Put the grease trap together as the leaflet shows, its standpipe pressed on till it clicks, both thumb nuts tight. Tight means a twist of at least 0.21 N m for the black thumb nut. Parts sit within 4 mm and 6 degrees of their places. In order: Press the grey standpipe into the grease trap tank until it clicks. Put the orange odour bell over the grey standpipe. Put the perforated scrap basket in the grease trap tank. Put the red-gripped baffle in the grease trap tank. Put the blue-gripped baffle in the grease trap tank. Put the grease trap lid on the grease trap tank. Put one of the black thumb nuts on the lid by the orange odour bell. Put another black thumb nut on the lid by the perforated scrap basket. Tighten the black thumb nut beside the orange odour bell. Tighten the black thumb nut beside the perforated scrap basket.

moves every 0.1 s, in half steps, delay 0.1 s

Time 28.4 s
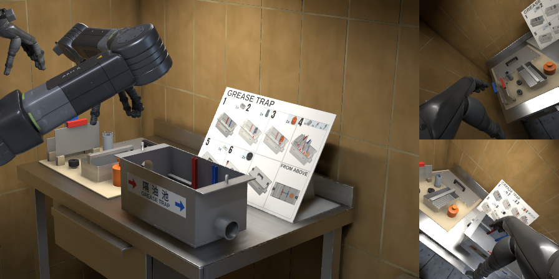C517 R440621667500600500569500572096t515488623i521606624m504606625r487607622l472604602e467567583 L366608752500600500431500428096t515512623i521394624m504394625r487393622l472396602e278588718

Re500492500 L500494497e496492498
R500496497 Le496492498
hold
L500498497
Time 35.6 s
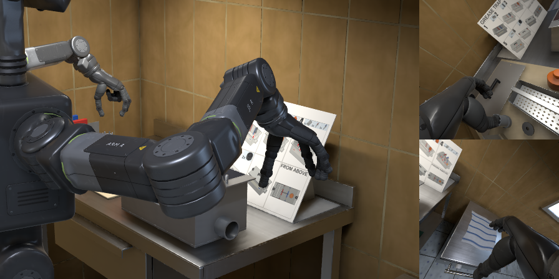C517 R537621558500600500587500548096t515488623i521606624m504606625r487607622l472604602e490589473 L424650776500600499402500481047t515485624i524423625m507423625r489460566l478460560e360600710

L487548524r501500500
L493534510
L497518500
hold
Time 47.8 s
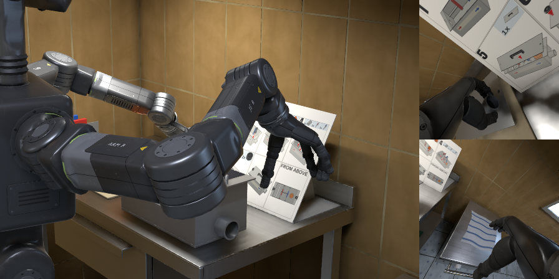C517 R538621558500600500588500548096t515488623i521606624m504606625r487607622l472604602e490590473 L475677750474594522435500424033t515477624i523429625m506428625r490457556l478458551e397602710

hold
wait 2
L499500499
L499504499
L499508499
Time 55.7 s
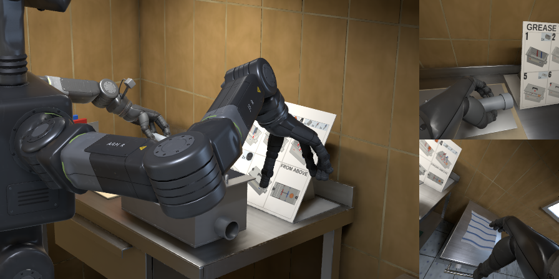C517 R538621558500600500588500548096t515488623i521606624m504606625r487607622l472604602e490590473 L463663759543581461434499425026t515473624i524432625m506432625r490458556l478459551e367610710

L473476509525494532500
L470478512526494530500e487468501
L469480514528494532500
L467478515526494533500
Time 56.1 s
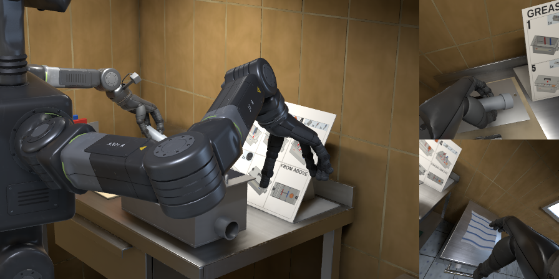C517 R538621558500600500588500548096t515488623i521606624m504606625r487607622l472604602e490590473 L456660762525594478438498422026t515473624i524432625m506432625r490458556l478459551e364604710

L470480515526496533500
L470480515526496533500
L471482514526494533500
L470482512528494532500
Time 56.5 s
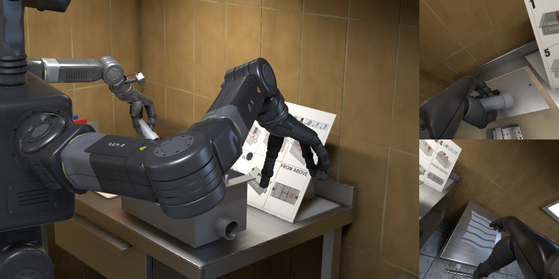C517 R538621558500600500588500548096t515488623i521606624m504606625r487607622l472604602e490590473 L450657766506600494441498419026t515473624i524432625m507432625r490458556l478459551e364602710

L470486512526494530500
L467490515523494533500
L464494518522494534500
L463500519522494537500
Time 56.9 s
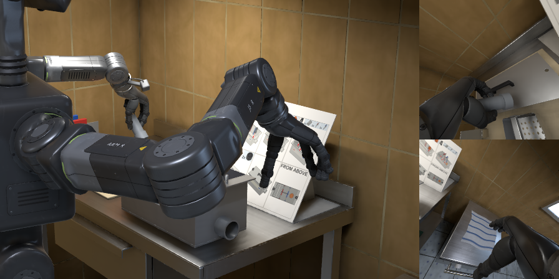C517 R538621558500600500588500548096t515488623i521606624m504606625r487607622l472604602e490590473 L441654770480597513445500416026t515473624i524432625m507432625r490458556l478459551e366601711

L461504518522494537500
L461504518522494534500
L463506519522494534500
L463506519522492534500
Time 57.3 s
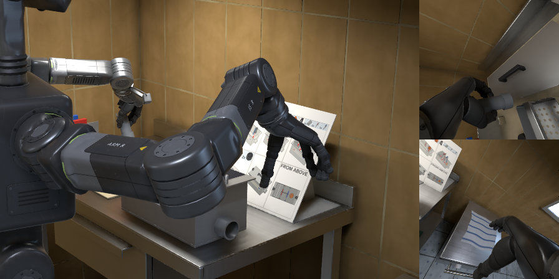C517 R538621558500600500588500548096t515488623i521606624m504606625r487607622l472604602e490590473 L433655775456586525449499414026t515473624i524432625m507432625r490458556l478459551e369602711

L463506519520492536500e521498502
L467510515519492534500
L473512512519494532500
L480518508514496523500
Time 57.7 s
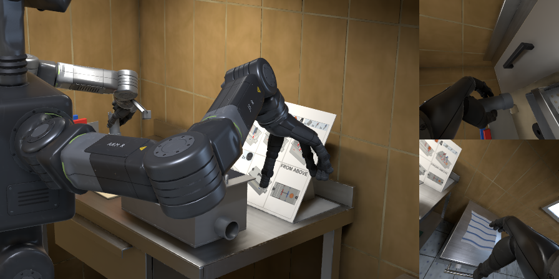C517 R538621558500600500588500548096t515488623i521606624m504606625r487607622l472604602e490590473 L425657778436570533454499411026t515473624i524432625m507432625r490458556l478459551e374602712

L484520507510498513500
L489528505
L491536503501500501500
L496540501
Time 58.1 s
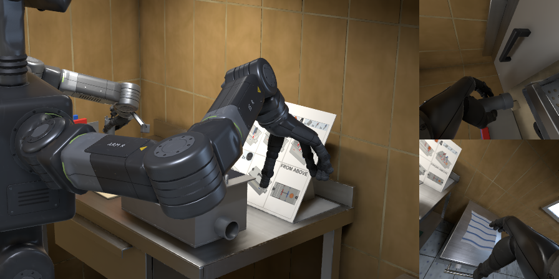C517 R538621558500600500588500548096t515488623i521606624m504606625r487607622l472604602e490590473 L422663780432564535455500411026t515473624i524432625m507432625r490458556l478459551e375605712

L499540499
L499536499t503483495r500499499
L500528497
L500518497
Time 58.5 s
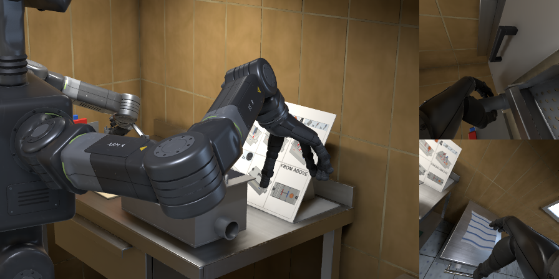C517 R538621558500600500588500548096t515488623i521606624m504606625r487607622l472604602e490590473 L422670780432564535455500411026t516473624i524432625m507433625r490458556l478459551e377607712

L501510499
hold
hold
hold
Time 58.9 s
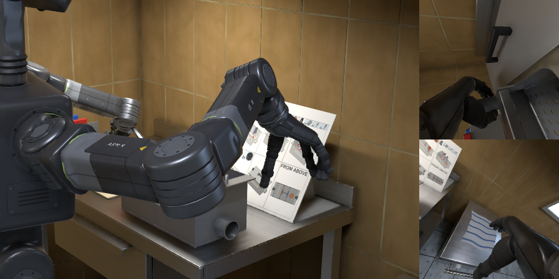C517 R538621558500600500588500548096t515488623i521606624m504606625r487607622l472604602e490590473 L422672780432564535455500411026t516473624i524431625m506433625r490457556l478459551e378608712

L499498499
L499502499
L499506499
L500508500
L500508500
L500508497
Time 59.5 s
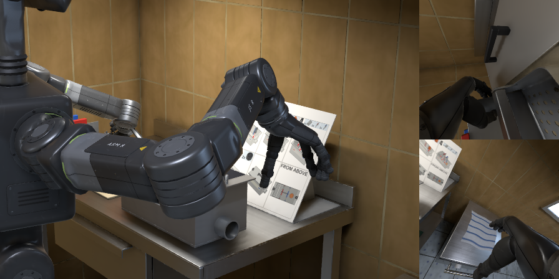C517 R538621558500600500588500548096t515488623i521606624m504606625r487607622l472604602e490590473 L422673780432564535455500411026t516473624i524431625m506433625r490457556l478459551e378608712

L499498499
L501496499
hold
hold
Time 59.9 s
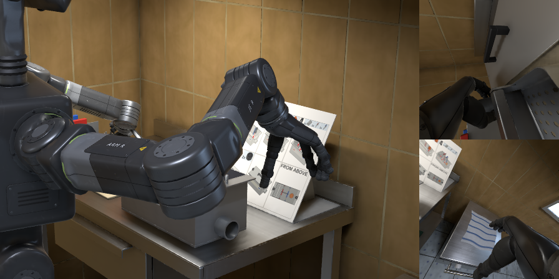C517 R538621558500600500588500548096t515488623i521606624m504606625r487607622l472604602e490590473 L422674780432564535455500411026t516473624i524432625m506433625r490457556l478459551e378609712

L499498499
hold
Lt501484496i499509498m499506498
Lt500493498i500504499m500503499
Lt500501500i500499500m501500500
Lm500499500
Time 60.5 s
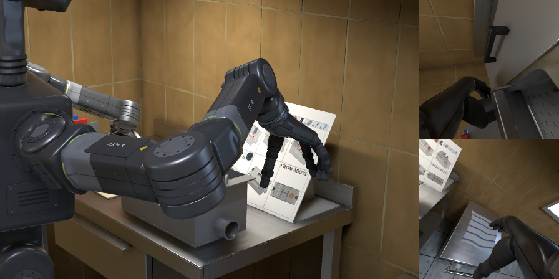C517 R538621558500600500588500548096t515488623i521606624m504606625r487607622l472604602e490590473 L422674780432564535455500411027t516474624i524431625m506432625r490457556l478459551e378609712

Lt500501500i500498500m500498500
Lt500502500i500498500m500498500
Lt500504500i500496500m500496500
Lt500508500i500494500m500493500r500501504l500500503
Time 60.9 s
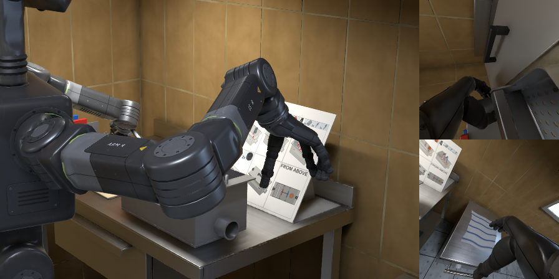C517 R538621558500600500588500548096t515488623i521606624m504606625r487607622l472604602e490590473 L422674780432564535455500411031t516475624i524429625m506430625r490457556l478459551e378609712

Lr500501503l500501503
L501486499497504497500m500496500r500502507l501502506
L504472496493508496500m500498500r500501504l500501504
L503456494489514491500l500500503
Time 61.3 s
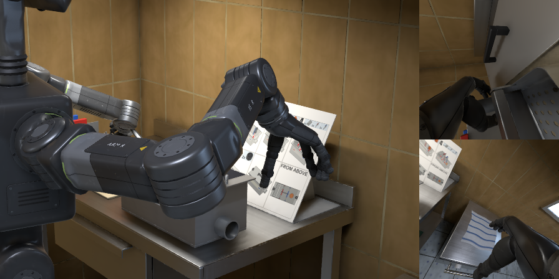C517 R538621558500600500588500548096t515488623i521606624m504606625r487607622l472604602e490590473 L422672780433566535453499412045t516483624i524423625m507423625r490459561l478460556e376608712

L502450496485518490500r500500502l500500502
L499456499480522485500r500500502
L497468500479526484500r500500502
L493476501478528483500r500500502l501500501
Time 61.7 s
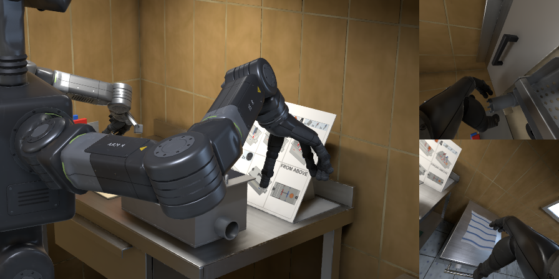C517 R538621558500600500588500548096t515488623i521606624m504606625r487607622l472604602e490590473 L423665779442573535443495418045t516483624i524423625m507423625r490459564l478460558e369605711

L491480503475528483500
L491482503475528483500
L491484503475528483500l500501501
L494486503475528483500
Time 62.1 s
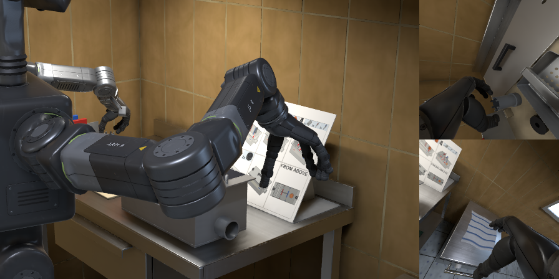C517 R538621558500600500588500548096t515488623i521606624m504606625r487607622l472604602e490590473 L422661780460586531426490434046t516483624i524423625m506423625r490459565l479460559e357602709

L494488503478526483500
L496490504478526483500
L494492503475528483500
L496494501475528483500
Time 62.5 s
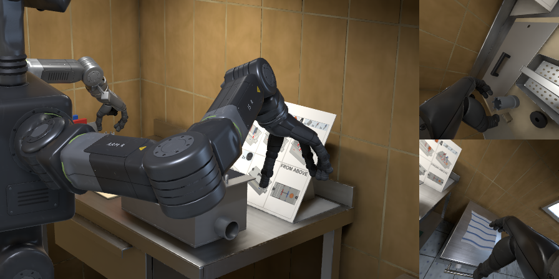C517 R538621558500600500588500548096t515488623i521606624m504606625r487607622l472604602e490590473 L422660780476594523414490450046t516483624i524423625m506423625r490459566l478461560e354602708

L497494503476528481500
L499496501478528483500
L499498501478528483500
L499500501480524485500
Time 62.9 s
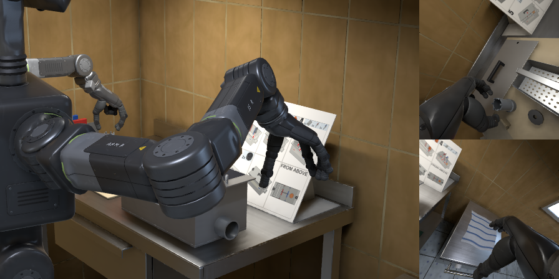C517 R538621558500600500588500548096t515488623i521606624m504606625r487607622l472604602e490590473 L421659780491599510405495470046t516483624i524423625m506423625r490459566l478461560e358603709

L500498500485518490500
L501498499490512493500
hold
L499498499497504497500
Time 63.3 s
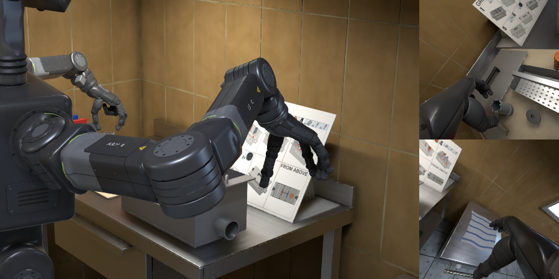C517 R538621558500600500588500548096t515488623i521606624m504606625r487607622l472604602e490590473 L422660780499600501402500481046t516483624i524423625m506423625r490459566l478461560e363604710

hold
L500498500500500500500
L503498497
hold
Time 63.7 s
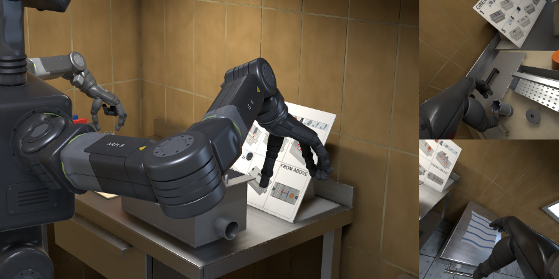C517 R538621558500600500588500548096t515488623i521606624m504606625r487607622l472604602e490590473 L421660781500600500402500482046t516483624i524423625m506423625r490459566l478461560e364604710

hold
L500510497
L500524494
L503534494t500495500i500503500m500502500l501499499
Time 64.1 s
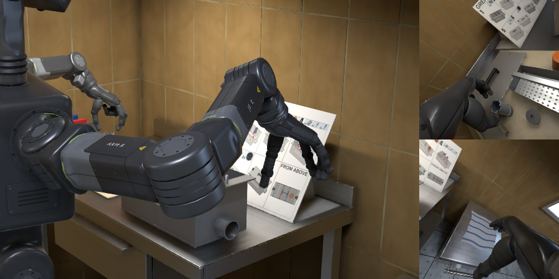C517 R538621558500600500588500548096t515488623i521606624m504606625r487607622l472604602e490590473 L422660780500600500402500482046t516483624i524423625m506423625r490459566l478461560e364605710

L502532496t499499500i500501500m500501500l501500500
L501526499t500496500i500502500m500502500l500500499
L501518499t500499500i500503500m500502500l500500501
L501508499t500493500i500508500m500508500
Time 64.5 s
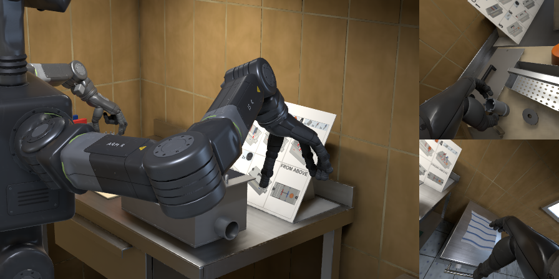C517 R538621558500600500588500548096t515488623i521606624m504606625r487607622l472604602e490590473 L422668780500600500402500482041t515480624i524425625m506424625r490459566l479461559e365607710

Lt500490500i500512500m500512500
Lt500490500i500511500m500512500
Lt500498501i500506500m500502500
Lt500492498i499503498m500503498l500500499
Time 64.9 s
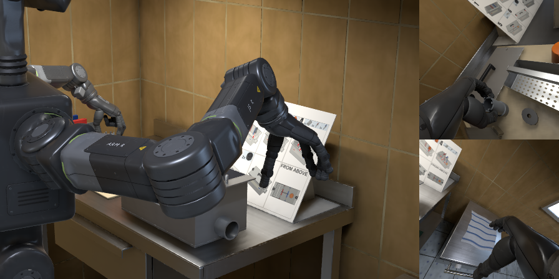C517 R538621558500600500588500548096t515488623i521606624m504606625r487607622l472604602e490590473 L422668780500600500402500482027t515476625i524435626m507433626r490459566l479461560e365607710

Lt502481494i498506497m499506496r500500497l500500497
Lt502477493i498509497m499509496l501500497
Lt501483495i499508498m500508497r500500497
Li499510497m500510497r500500497l501499497
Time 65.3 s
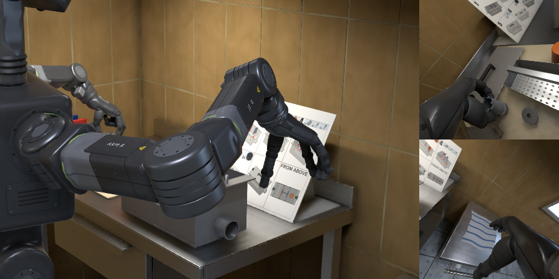C517 R538621558500600500588500548096t515488623i521606624m504606625r487607622l472604602e490590473 L422669780500600500402500482025t516473624i524434625m506432625r490459563l479461557e365607710

hold
Lt501483495r500500497
Li498509498r500499497l500500498
hold
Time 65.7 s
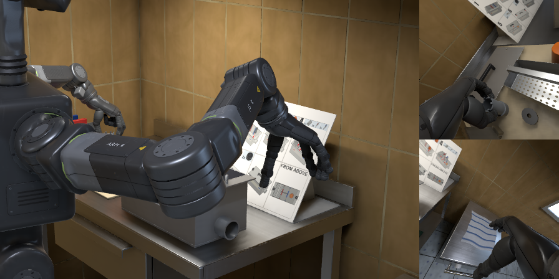C517 R538621558500600500588500548096t515488623i521606624m504606625r487607622l472604602e490590473 L422668780500600500402500482025t515474624i524435625m506433625r490459560l479460555e365607710

Lr500499497l500500498
hold
L501494499r500499498l500499498
L500476497
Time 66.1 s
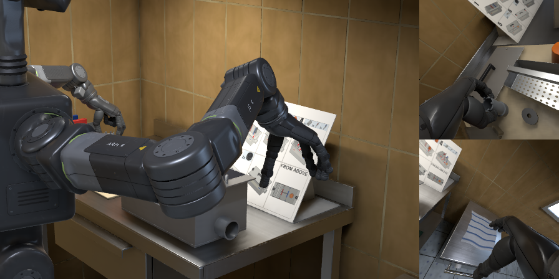C517 R538621558500600500588500548096t515488623i521606624m504606625r487607622l472604602e490590473 L422668780500600500402500482025t515474624i524435625m506433625r490458557l479460552e365607710

L500452497
L500420497e489470500
L502398496
L506384489
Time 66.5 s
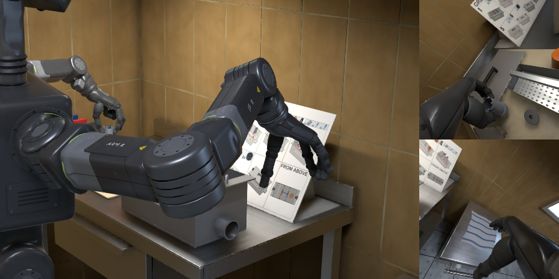C517 R538621558500600500588500548096t515488623i521606624m504606625r487607622l472604602e490589473 L422657780500600500402500482025t515474624i524435625m506433625r490458556l478459551e362602710

L512384478499500501500
L522388459
L529400444t501481495r499499499l500499499
L540418426t501479494i499511497m500511496
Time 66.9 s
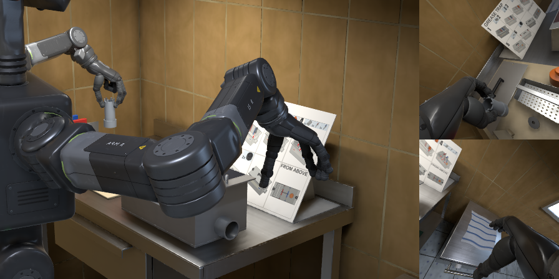C517 R538621558500600500588500548096t515488623i521606624m504606625r487607622l472604602e490589473 L424637776500600500402500482025t515474624i524435625m506433625r490458556l478459551e360599709

L547436413t502476493i499512497m500512496
L553458402t502475492i498512496
L559476397m499513495
L559488394
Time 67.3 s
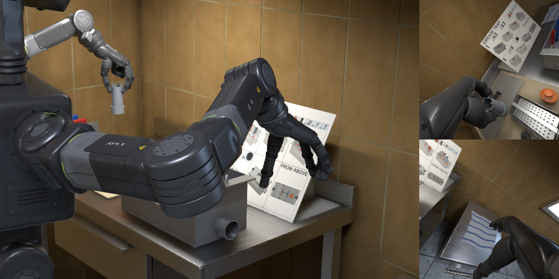C517 R538621558500600500588500548096t515488623i521606624m504606625r487607622l472604602e490589473 L435624757500600500402500482024t515474624i524436625m506433625r489457555l478458551e354598708

L559494394
L559498394
Re499500501 L559500394e510492502
L559498394
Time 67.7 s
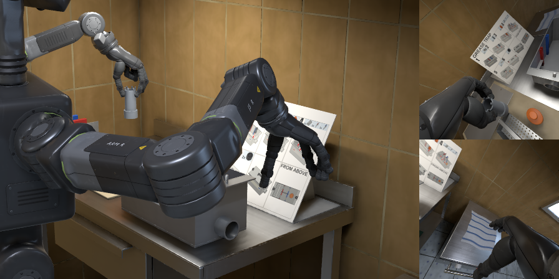C517 R538621558500600500588500548096t515488623i521606624m504606625r487607622l472604602e490589473 L445623738499600500402499482024t515474624i523436625m505433625r489457555l478458551e354598707

L559496394
L559498394
L557500395
L557500395
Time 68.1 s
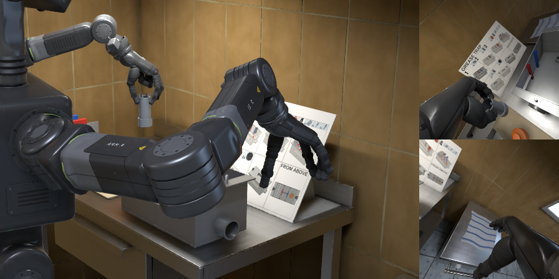C517 R538621558500600500588500548096t515488623i521606624m504606625r487607622l472604602e490589473 L457623717499600500402500482024t515474624i523436625m505433625r489457555l478458551e359596709

L557498395e561476508
L557498395
L557498395t502478493i499510497m500511496
L557500395t502483495i499508498m501509497
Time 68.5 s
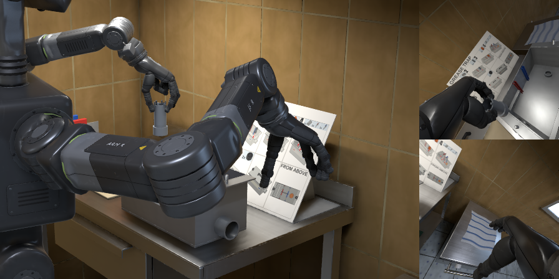C517 R538621558500600500588500548096t515488623i521606624m504606625r487607622l472604602e490589473 L471623693500600500402500482024t515474624i523436625m505433625r489457555l478458551e375591711

L557498395
L557498395
L557500395e602472479
L556508396e601470472
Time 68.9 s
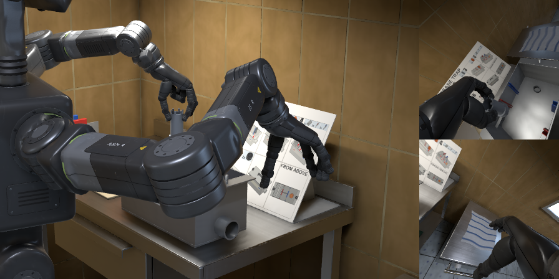C517 R538621558500600500588500548096t515488623i521606624m504606625r487607622l472604602e490589473 L483623672499600500402499482025t515474624i524435625m507433625r489457555l478458551e395586709

L553520399
L549542406
L543562417
L535584436
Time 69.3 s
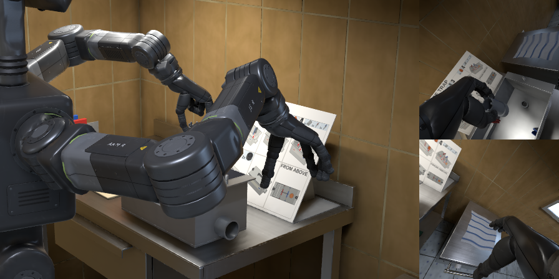C517 R538621558500600500588500548096t515488623i521606624m504606625r487607622l472604602e490589473 L494629652499600500402499482025t515474624i524435625m507433625r489457555l478458551e415585703

L524598455t502481494m499510496e554542478
L512602475t502479494i498510497m499511496e534546487
L505594487t503476492i498511496m499512495
L499572496t503475492i498512496m500513495
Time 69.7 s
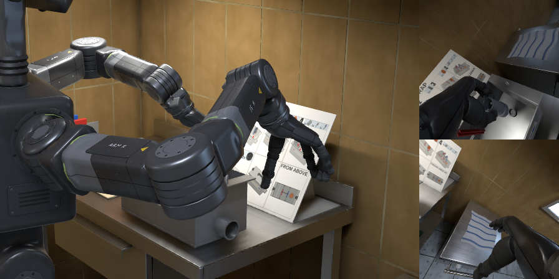C517 R538621558500600500588500548096t515488623i521606624m504606625r487607622l472604602e490589473 L499649644499600500402499482025t515474624i524435625m506433625r489457555l478458551e423594700

L497550500t502478494i499510497m500511496
L497528500t502481495i499508498m500510497
L497516500t502482495m500509497
L497508500
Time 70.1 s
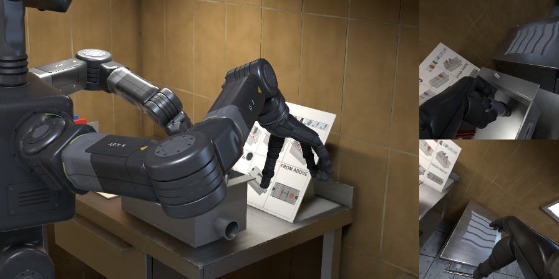C517 R538621558500600500588500548096t515488623i521606624m504606625r487607622l472604602e490589473 L499659643499600500402499482025t515474624i524435625m506433626r489457555l478458551e424599700

hold
L497500503
hold
hold
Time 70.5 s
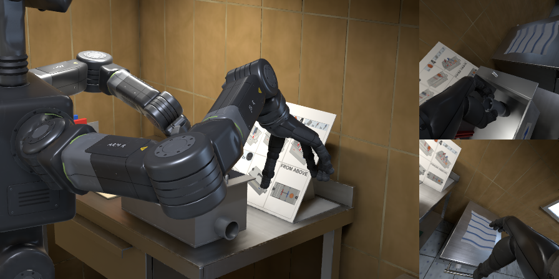C517 R538621558500600500588500548096t515488623i521606624m504606625r487607622l472604602e490589473 L499660643500600500402500482025t515474624i524435625m507433626r489457555l478458551e424599700

hold
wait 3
L496498504
hold
hold
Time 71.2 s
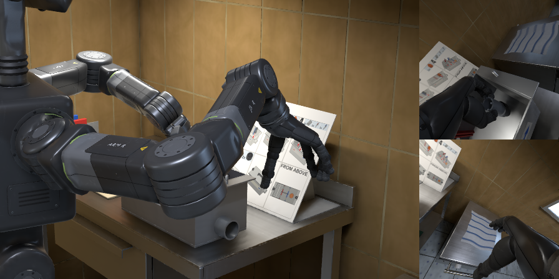C517 R538621558500600500588500548096t515488623i521606624m504606625r487607622l472604602e490589473 L499660644500600500402500482025t515474624i524435625m507433626r489457555l478458551e424599700

L497498500
hold
Lt502479494i498510497m499512496
L497506500503500497500t503473491i498513496m499514494
L496516498506500497500t503473490m499515494
L496524498t503471489i498515495m499516493
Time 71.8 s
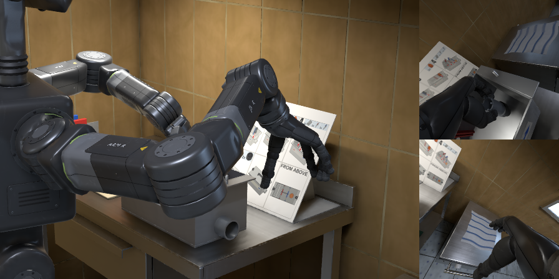C517 R538621558500600500588500548096t515488623i521606624m504606625r487607622l472604602e490589473 L499660644500600501402500482024t515473624i524435625m506433626r489457555l478458551e424600700

L497528500
L497528503t503472490e501512499
L497524503e501508499
L499520501
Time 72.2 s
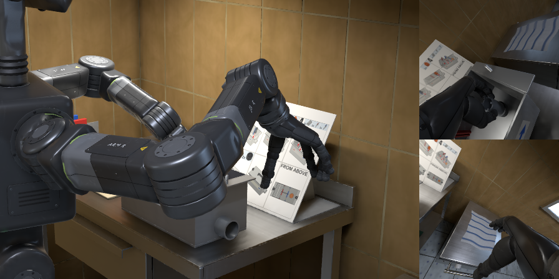C517 R538621558500600500588500548096t515488623i521606624m504606625r487607622l472604602e490589473 L499666644501600503402501482023t516473624i525436625m505433625r489457555l478458551e425603699

L497520500
L496522501
L496528501t503468487i497516495m500517493
Lt504464485i497517494m500519493
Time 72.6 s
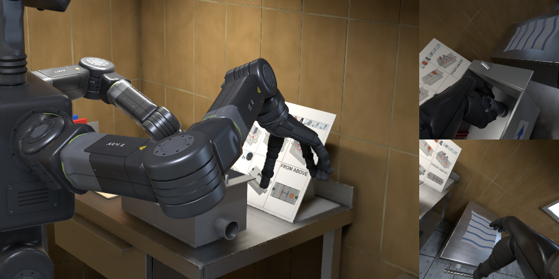C517 R538621558500600500588500548096t515488623i521606624m504606625r487607622l472604602e490589473 L499668643502600503402502482023t516473624i524437625m505434625r489457555l478458551e425604699

Lt504463483i497518493m500519492
L494522503
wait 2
L494512503
L494502503t503464485m501519493
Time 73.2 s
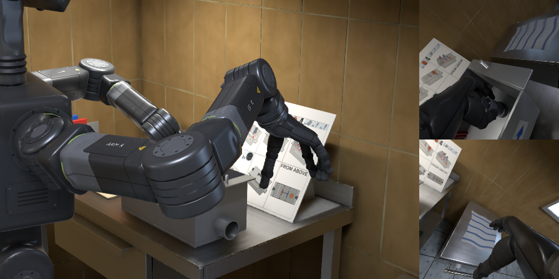C517 R538621558500600500588500548096t515488623i521606624m504606625r487607622l472604602e490589473 L499669643502600503402502482021t516473624i525438625m504434624r489457555l478458551e425605699

L496494501
L496486501
L496486501t503466486i496516494m500518493
hold
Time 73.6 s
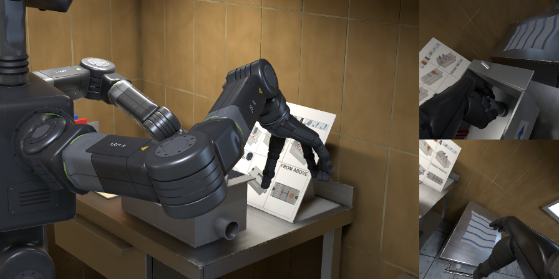C517 R539621558500600500588500548096t515488623i521606624m504606625r487607622l472604602e490589473 L499668644500600503402501482022t516472624i525438625m505433625r489457555l478458551e425604699

Lt502468487i496516494
Lt502469488i497516494m501518493
Lt502470488m501517493
Lt502470489
Lt502471489i497515495
Lt501485496i498508498m500509497
L496486501t500500499i499500500m500501500
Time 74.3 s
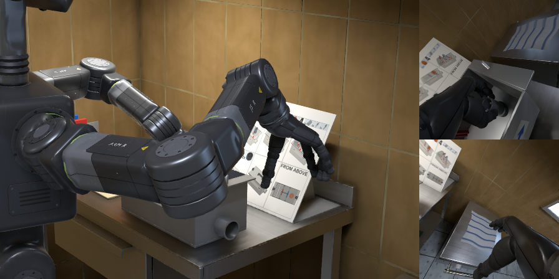C517 R538621558500600500588500548096t515488623i521606624m504606625r487607622l472604602e490589473 L499668644501600503402501482023t517473624i525437626m505433625r489457555l478458551e425604699

Lt500501500i500499500m500499500
L497486500t500502500i500499500m500499500
L499478501t499502500i500499499m500499499
L497462503t500502500i500499499m500498499
